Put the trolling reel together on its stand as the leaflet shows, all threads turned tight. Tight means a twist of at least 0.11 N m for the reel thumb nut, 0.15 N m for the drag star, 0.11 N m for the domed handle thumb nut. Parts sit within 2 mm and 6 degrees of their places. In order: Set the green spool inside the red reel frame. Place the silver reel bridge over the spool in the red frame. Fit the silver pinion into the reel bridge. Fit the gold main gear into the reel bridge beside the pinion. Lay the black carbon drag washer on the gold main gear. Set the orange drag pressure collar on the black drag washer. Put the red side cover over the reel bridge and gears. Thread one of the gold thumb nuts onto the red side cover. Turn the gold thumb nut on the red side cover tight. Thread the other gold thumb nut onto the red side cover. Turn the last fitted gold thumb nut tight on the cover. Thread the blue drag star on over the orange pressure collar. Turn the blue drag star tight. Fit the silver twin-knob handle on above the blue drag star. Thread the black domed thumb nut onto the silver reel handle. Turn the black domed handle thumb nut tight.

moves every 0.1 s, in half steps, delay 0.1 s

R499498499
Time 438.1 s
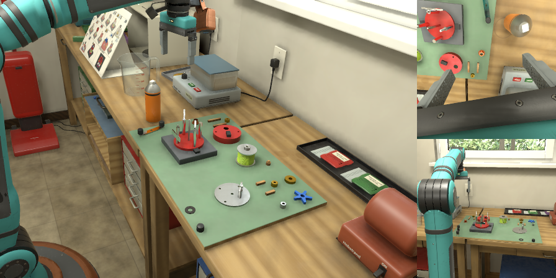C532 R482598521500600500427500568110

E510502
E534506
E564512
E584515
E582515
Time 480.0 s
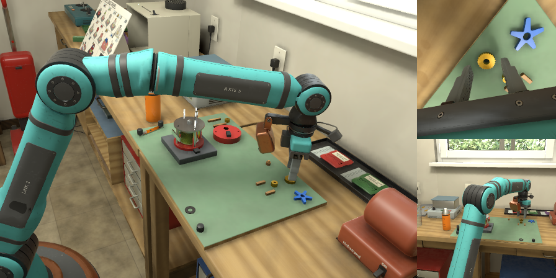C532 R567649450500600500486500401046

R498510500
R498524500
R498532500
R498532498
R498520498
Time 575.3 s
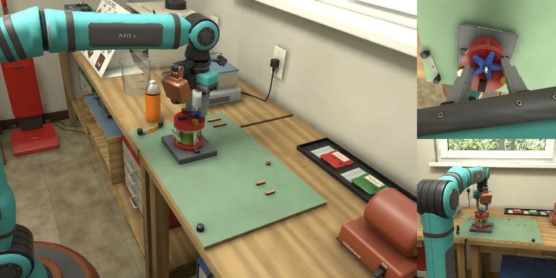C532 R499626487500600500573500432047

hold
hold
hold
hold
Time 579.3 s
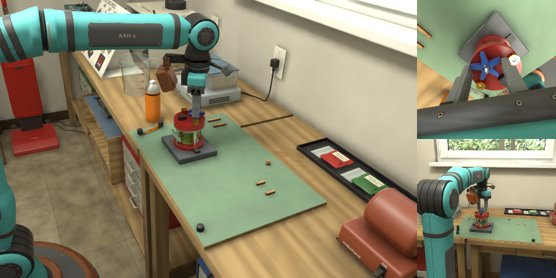C532 R499626487500600500498500400047

R498498500500496500490
R498498500500500500490
R498498500500532500500
R498498500500578500500
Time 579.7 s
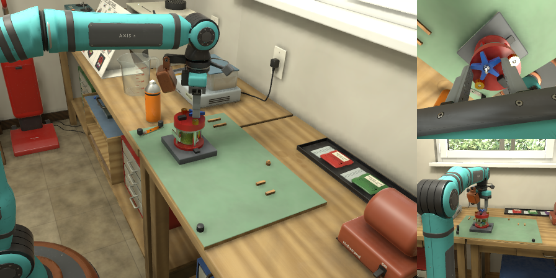C532 R499626487500600500501500400047

R498498500500620500500
R498498498500642500500
R498498499500650500500
R497498499500654500500
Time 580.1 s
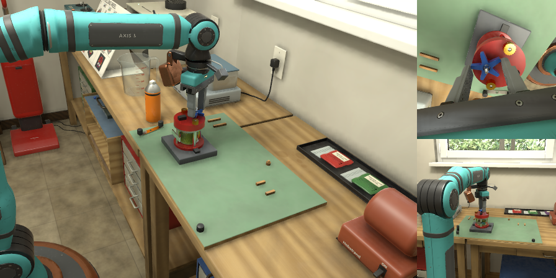C532 R499626487500600500445500417047

R497498500500656500500
R497498500500656500500
R498498499500656500500
R496498499500656500500
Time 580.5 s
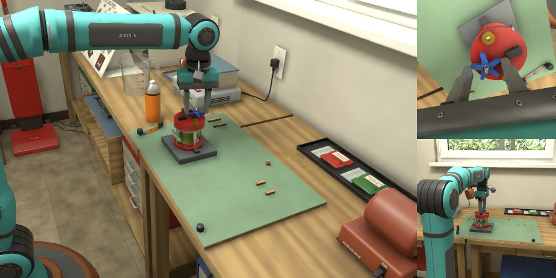C532 R499626487500600500401500484047

R496498500500656500500
R496498501500656500500
R497498499500656500500
R497498499500654500500
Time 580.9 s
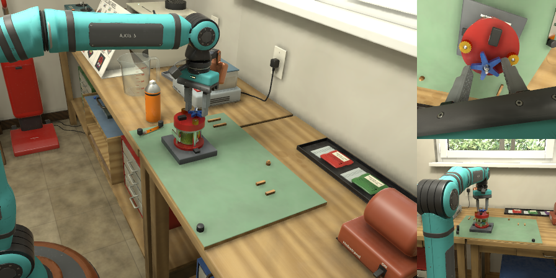C532 R500626487500600500422500562047

R497498500500654500500
R497498501500654500500
R497498501500656500500
R498498500500656500500
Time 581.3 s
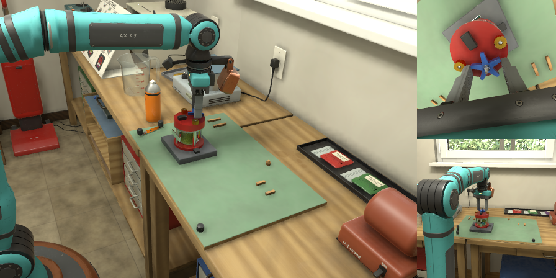C532 R499626487500600500493500600047

R498498500500656500500
R498498500500656498500
R498498501499656498500
R497498500499656498500
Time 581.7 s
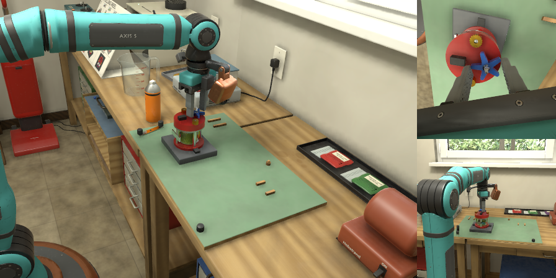C532 R499626487500600500576500565047

R497498500500656500500
R497498501500656500500
R498498499500656500500
R498498500500654500500
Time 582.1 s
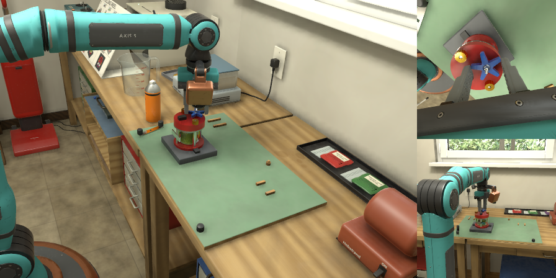C532 R499626487500600500599500488047

R498498500500654500500
R498498501500634500500
R497498499500592500500
hold
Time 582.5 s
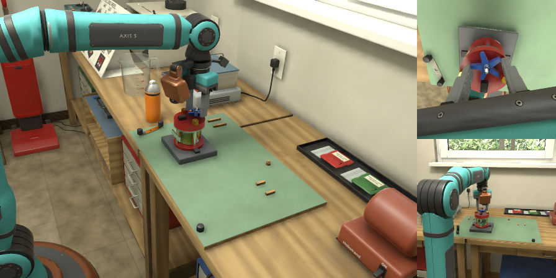C532 R499626487500600500570500428047

hold
hold
hold
hold
R498498499501500498510
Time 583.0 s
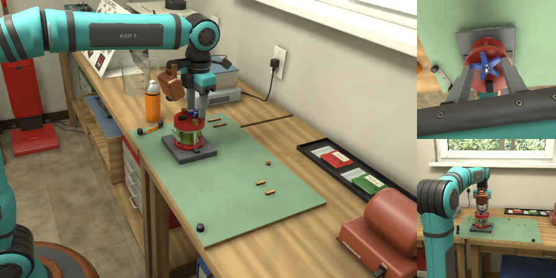C532 R499626487500600500559500419047

hold
hold
R497498500
R497498500500480500500
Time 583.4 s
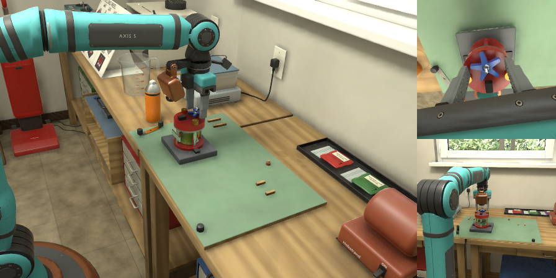C532 R499626487500600500559500419057

R497498500500438500500
R497498500500396500500
R497496500500368500500
R497496500499354498500
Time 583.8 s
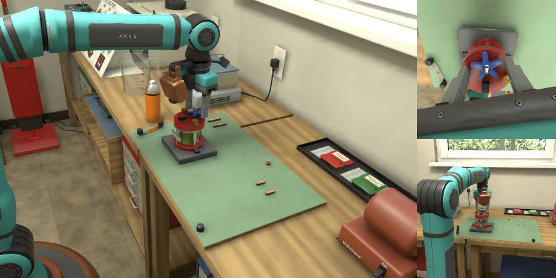C532 R499626487500600500577500436057

R497496499499350498500
R497496499499348498500
R498498498500350500500
R498498500500350500500
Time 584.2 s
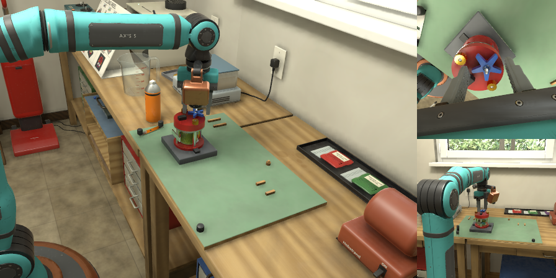C532 R499626487500600500600500508057

R498498499500350500500
R497496501500348500500
R497496500500348500500
R497496500502348499500
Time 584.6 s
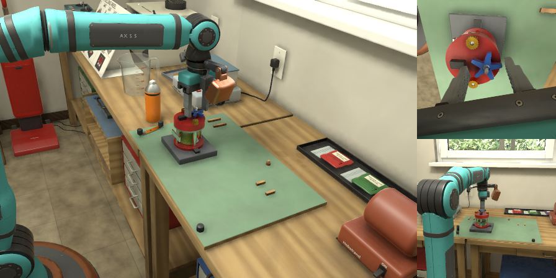C532 R499626487500600500563500578057

R497498499502348499500
R498498499502348499500
R498498498500350500500
R498498500500350500500
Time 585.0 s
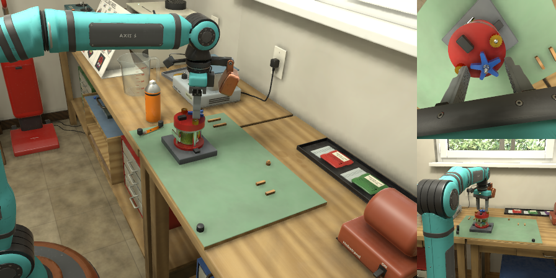C532 R499626487500600500487500599057

R498498499500350500500
R497498501500348500500
R497496500500348500500
R497496500500348500500
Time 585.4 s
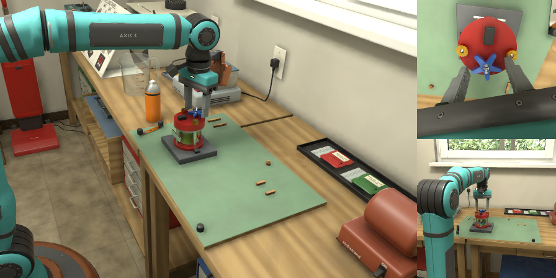C532 R499626487500600500420500560057

R497496499500350500500
R498498499500350500500
R498498498500350500500
R498498500500348500500
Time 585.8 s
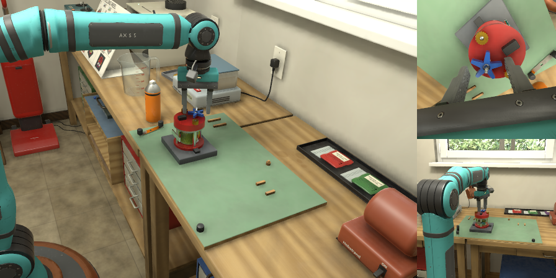C532 R499626487500600500401500483057

R498498499500362500500
R497498501500402500500
R497498500500446500460
R497498500500478500460
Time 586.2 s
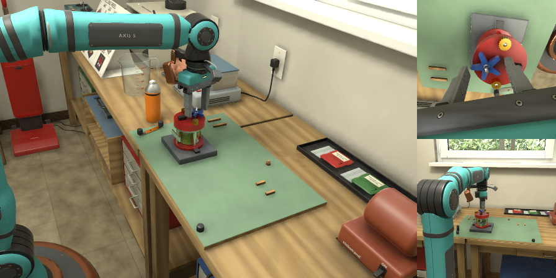C532 R499626487501600500442500419055

R497498499500494500490
R497498499500498500490
R497498499500514500490
R497498499501554502500
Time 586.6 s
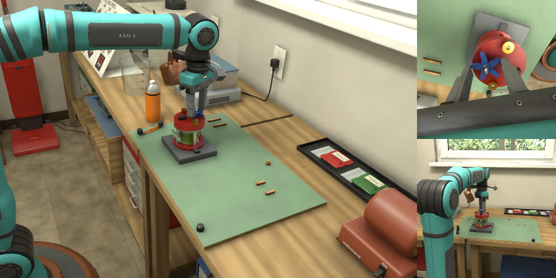C532 R499626487501600500446500416047

R497498499501596502500
R497498500500628500500
R497498500500642500500
R498498499500648500500
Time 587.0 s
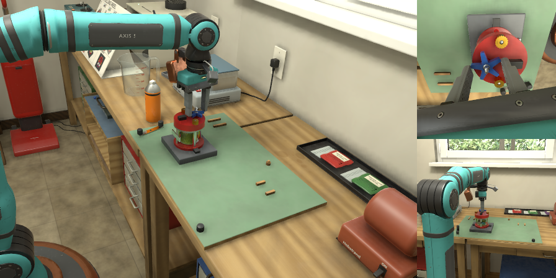C532 R499626487500600500418500442047

R498498499500650500500
R498498500500652500500
R496498500500652500500
R498498498500652500500
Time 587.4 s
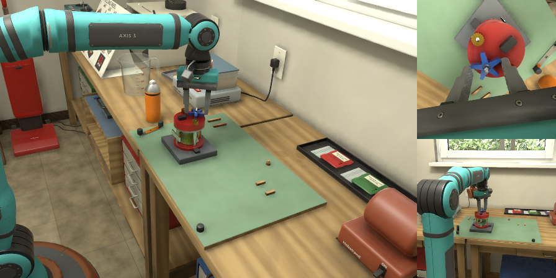C532 R499626487500600500402500518047

R497498499500652500500
R497498499500652500500
R497498500500652500500
R497498501500650500500
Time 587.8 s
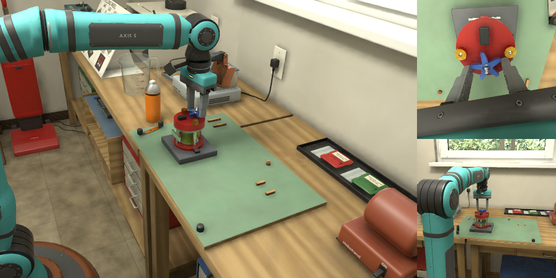C532 R500626487500600500445500584047

R496498500500650500500
R496498499500650500500
R496498500500652500500
R498498500500652500500
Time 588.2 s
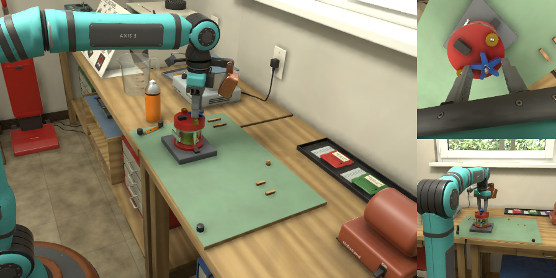C532 R499626487500600500522500598047

R497498499500652500500
R497498500500652500500
R497498500500652500500
R497498501500652500500
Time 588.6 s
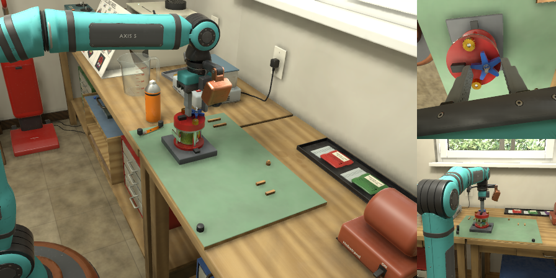C532 R499626487500600500591500542047

R497498501500650500500
R498498500500650500500
R498498500500650500500
R498498501500644500500
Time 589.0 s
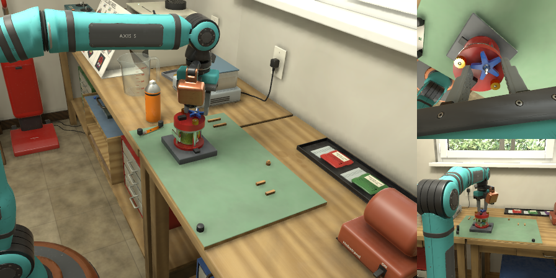C532 R499626487500600500596500474047

R498498501500606500500
R497498500500564500500
hold
hold
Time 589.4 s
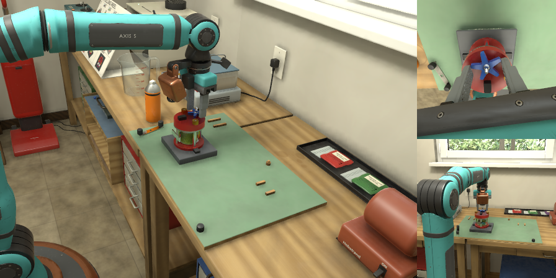C532 R499626487500600500562500422047

hold
hold
R497498500500500500514
hold
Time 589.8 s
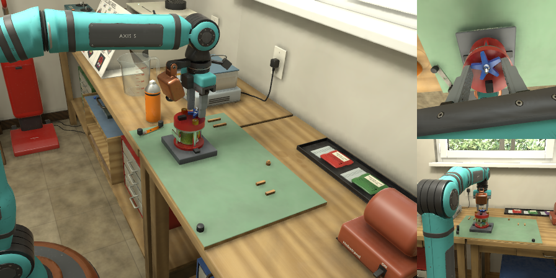C532 R499626487500600500559500419047

hold
hold
R498498499500492500500
R498498499500454500500
R497496500500410500500
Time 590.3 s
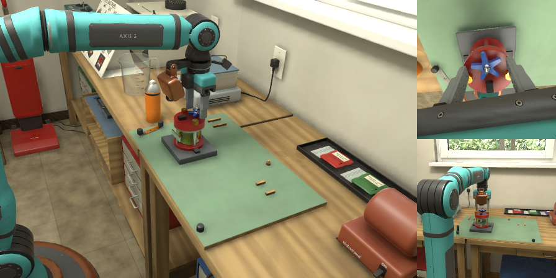C532 R499626487500600500559500419061

R496496499500374500500
R494496500500356500500
R494498499501348497500
R495498498501346497500
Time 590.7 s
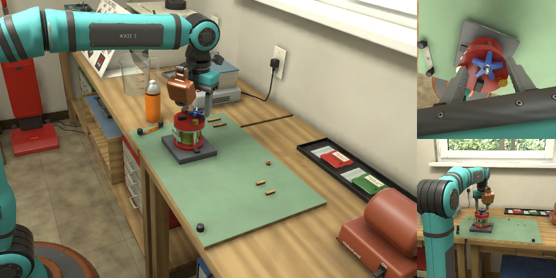C532 R499626487499600500592501462061

R495496497500346498500
R496496496500346500500
R499496496500346500500
R500498496500346500500
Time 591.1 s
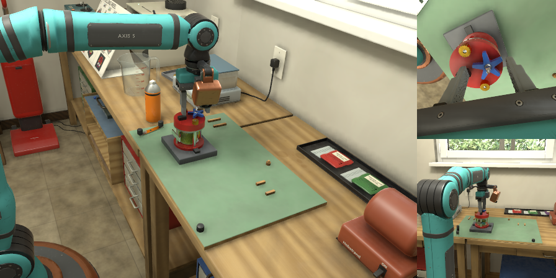C532 R499626487500600500586500551061

R500498497500346500500
R501498499500346500500
R502498499500346500500
R502498499502346499500
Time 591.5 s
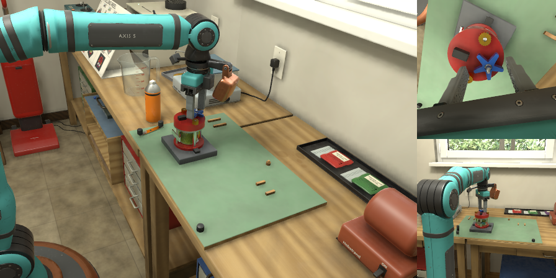C532 R499626487500600500531500595061

R500498500502346500500
R500496500502346500500
R499496502500346500500
R501496503500346500500
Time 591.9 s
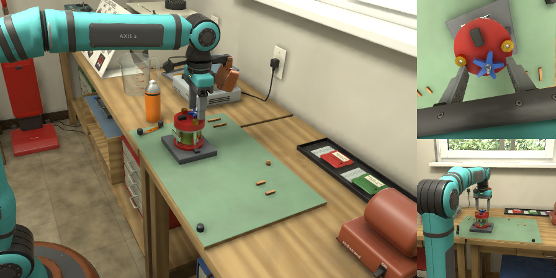C532 R500626487500600500452500588061

R500498503500346500500
R500498503500346500500
R499498503502346499500
R497498503502346500500
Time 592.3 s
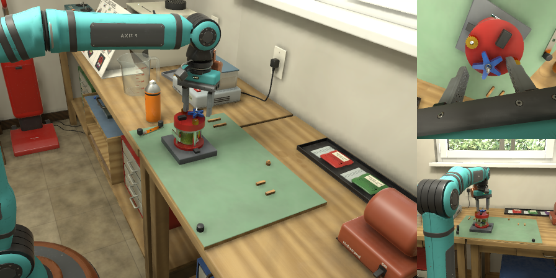C532 R500626487500600500403500524061

R496498502500352500500
R496498501500388500500
R497498501500432500460
R497496501500470500460
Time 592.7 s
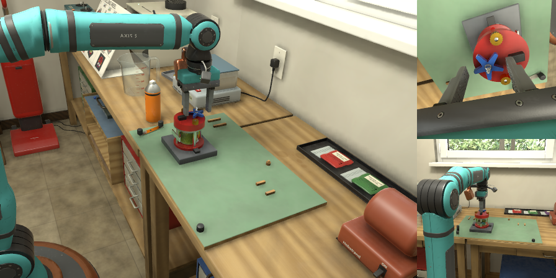C532 R500626488500600500417500445061

R497496500500490500460
R497496500500498500490
R497496500500504500490
R498496499500542500490
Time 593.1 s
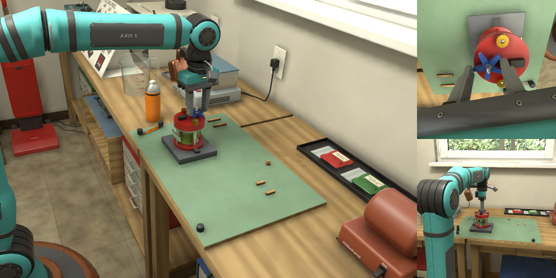C532 R500626488500600500421500438043

R497498498500588500500
R498498496500628500500
R497498496500646500500
R497498495500654500500
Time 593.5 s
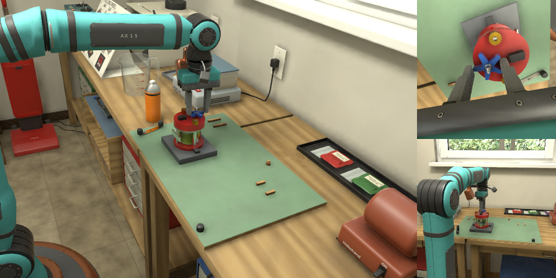C532 R500626488500600500405500469043

R497498496500656500500
R496498496500656500500
R495498497500656500500
R494498497500654500500
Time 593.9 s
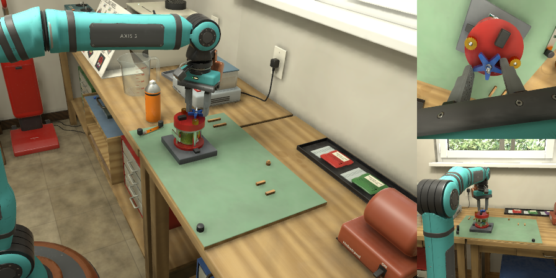C532 R500626487500600500412500548043

R493498498500654500500
R494498498500654500500
R494498499500654500500
R494498500500654500500
